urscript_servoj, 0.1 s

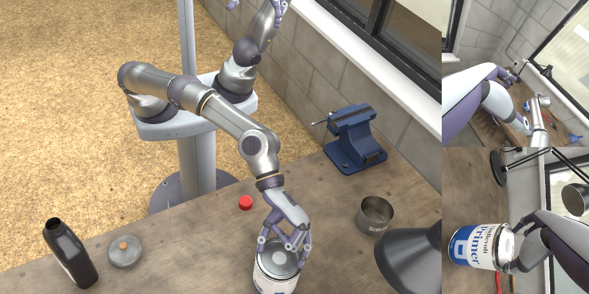R joints -24 65 39 -61 36 -1, 815 -51 1037, 50 -47 -73, 76 64 11, 42, tips 13 5 137, 27 96 139, 6 32 79, -11 28 70. L joints -78 -15 104 107 -88 -31, 286 99 1315, 76 -56 -34, -56 -82 10, 106, tips 17 12 136, 28 -115 137, 6 -116 138, -18 -116 134. Camera 1166 -329 1881, -62 24 -75, 35 94 0
servoj([-0.4273, 1.1394, 0.6887, -1.0564, 0.6248, -0.0207]) # right
rq_move(153) # right
set_thumb([0.013, 0.005, 0.137]) # right
set_index([0.027, 0.096, 0.139]) # right
set_middle([0.006, 0.032, 0.079]) # right
set_ring([-0.011, 0.028, 0.070]) # right
servoj([-1.3540, -0.2576, 1.8069, 1.8729, -1.5333, -0.5371]) # left
rq_move(0) # left
set_thumb([0.017, 0.012, 0.136]) # left
set_index([0.028, -0.115, 0.137]) # left
set_middle([0.006, -0.116, 0.138]) # left
set_ring([-0.018, -0.116, 0.134]) # left

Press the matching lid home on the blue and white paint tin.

servoj([-0.4178, 1.1334, 0.7416, -1.1031, 0.6006, 0.0340]) # right
rq_move(190) # right
set_thumb([0.019, 0.047, 0.131]) # right
set_index([0.024, 0.055, 0.132]) # right
set_middle([0.005, 0.032, 0.079]) # right
servoj([-1.3514, -0.2572, 1.8067, 1.8734, -1.5311, -0.5376]) # left
